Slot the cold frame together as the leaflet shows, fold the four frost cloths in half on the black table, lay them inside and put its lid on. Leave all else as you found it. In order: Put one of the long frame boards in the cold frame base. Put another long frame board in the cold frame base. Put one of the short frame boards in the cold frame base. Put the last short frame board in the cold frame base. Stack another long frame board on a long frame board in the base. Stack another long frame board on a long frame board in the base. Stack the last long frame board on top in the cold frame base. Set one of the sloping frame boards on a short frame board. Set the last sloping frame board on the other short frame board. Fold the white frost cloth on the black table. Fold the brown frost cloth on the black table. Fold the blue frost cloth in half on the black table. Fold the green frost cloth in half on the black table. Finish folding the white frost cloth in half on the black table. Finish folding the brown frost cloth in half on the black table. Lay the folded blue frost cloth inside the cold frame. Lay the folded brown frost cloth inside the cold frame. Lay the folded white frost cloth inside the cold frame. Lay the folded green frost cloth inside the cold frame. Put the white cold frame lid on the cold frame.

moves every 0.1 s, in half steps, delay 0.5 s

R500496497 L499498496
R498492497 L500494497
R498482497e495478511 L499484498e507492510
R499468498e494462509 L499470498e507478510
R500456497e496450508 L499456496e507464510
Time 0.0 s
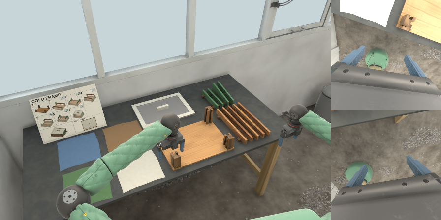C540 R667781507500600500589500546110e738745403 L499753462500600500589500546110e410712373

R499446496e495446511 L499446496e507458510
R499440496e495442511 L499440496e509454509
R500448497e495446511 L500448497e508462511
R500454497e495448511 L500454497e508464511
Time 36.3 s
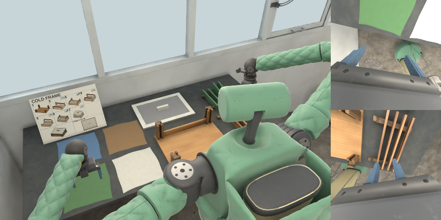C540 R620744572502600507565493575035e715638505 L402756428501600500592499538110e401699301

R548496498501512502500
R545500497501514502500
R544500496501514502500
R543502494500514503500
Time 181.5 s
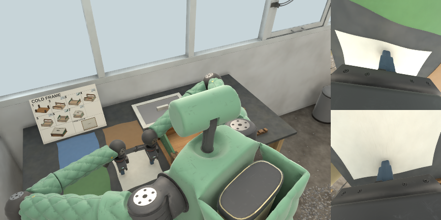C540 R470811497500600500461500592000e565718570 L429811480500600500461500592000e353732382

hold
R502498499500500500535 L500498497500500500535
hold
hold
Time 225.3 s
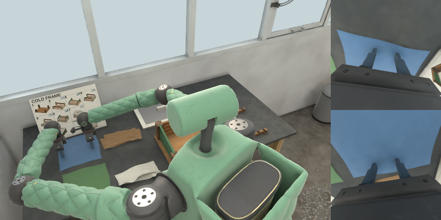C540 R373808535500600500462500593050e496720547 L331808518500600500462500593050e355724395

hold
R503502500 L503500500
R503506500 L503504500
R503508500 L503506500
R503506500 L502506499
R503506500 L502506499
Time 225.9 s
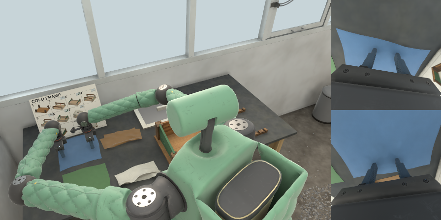C540 R373808535500600500462500593050e496720546 L332808518500600500462500593050e355724396

R503506500 L503506500
L503502500
hold
hold
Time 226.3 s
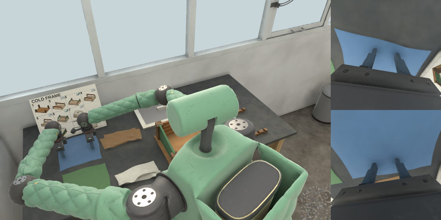C540 R373810535500600500462500593050e496722546 L332810519500600500462500593050e355725396

R502502499500500500490 L503504500500500500490
hold
hold
hold
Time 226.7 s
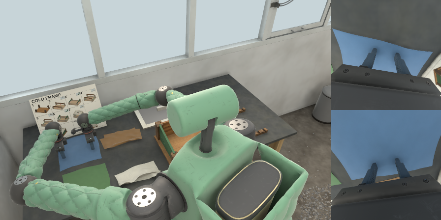C540 R373811535500600500462500593050e496722546 L332811519500600500462500593050e355725397

R503502500500500500497 L503502500500500500497
hold
R503502500500500500490 L502502499500500500490
R503502500500500500490 L503502498500500500490
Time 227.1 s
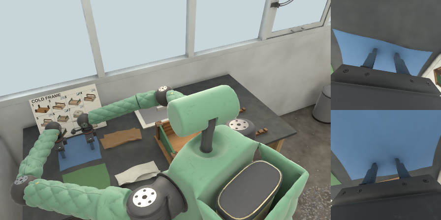C540 R373811535500600500462500593042e496722546 L332811519500600500462500593042e355725397

R503502500500500500495 L503502498500500500494
hold
hold
hold
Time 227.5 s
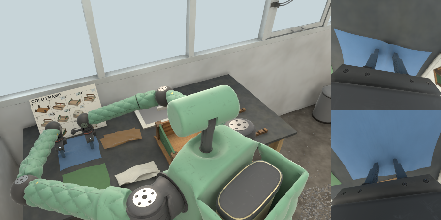C540 R373811535500600500462500593031e496722546 L332811519500600500462500593032e355725397

hold
R503496500 L502496499
hold
L504496499500500500503
L503496498
hold
L503496498500500500497
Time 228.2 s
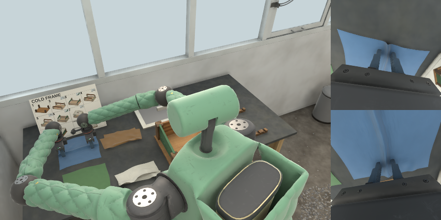C540 R373811535500600500462500593027e496722546 L332811519500600500462500593026e355725397

R503498498 L503498500
R503500498500500500490 L503500500500500500490
L503500500500500500490
R503502500 L503500498500500500494
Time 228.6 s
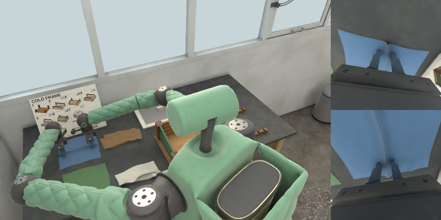C540 R373811535501600500462500593026e496722546 L332811519500600500462500593029e355725397

R503502500500500500497
hold
hold
R503502500500500500492 L503500500500500500493
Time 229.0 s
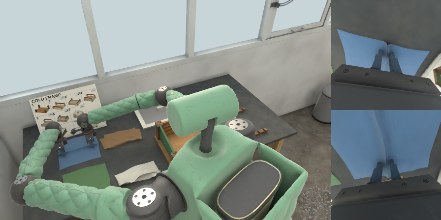C540 R373811535501600500462500593017e496722546 L332811519500600500462500593017e355725397

R503502500500500500492 L503500500500500500493
L503500500500500500495
hold
hold
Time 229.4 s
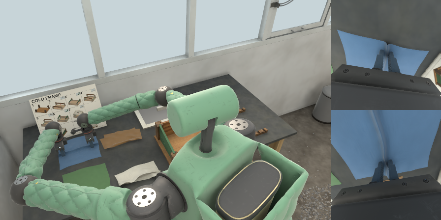C540 R373811535501600500462500593015e496722546 L332811519500600500462500593014e355725397

hold
hold
hold
hold
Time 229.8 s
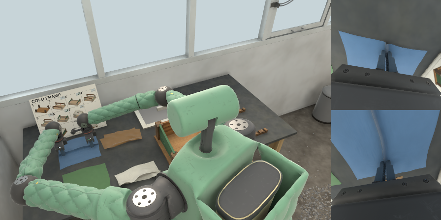C540 R373811535501600500462500593005e496722545 L332811519500600500462500593002e355725397

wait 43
R504490502 L503490500
R505478504 L503478500
R505464504501500502495 L501464502
R505456504 L502454503
R505450506 L500448507
R503448510e488484494 L499448508
R498446514e484482492 L497446512
R496444515e483486490 L495444514
